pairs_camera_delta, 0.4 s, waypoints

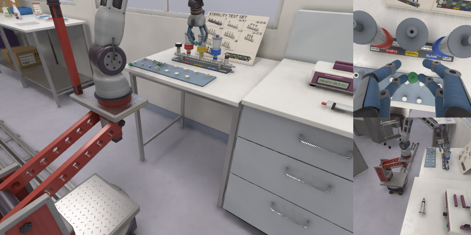R 118 -437 1192, 11 68 72, 89 26 -38, 44, tips 18 -30 146, 18 30 147, -18 20 148, -18 -17 147. Base. Camera 1316, 0 -83 -55

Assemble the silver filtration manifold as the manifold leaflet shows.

position x=+83 y=-65 z=-35 rotation rx=-2.2 ry=+8.6 rz=+3.1 grip=+1 thumb thumb_x=+0 thumb_y=+0 thumb_z=+0 index index_x=+0 index_y=+0 index_z=+0 middle middle_x=+0 middle_y=-6 middle_z=-2 ring ring_x=+0 ring_y=+8 ring_z=-2 | base forward=+0 left=+0 turn_left=+0.0
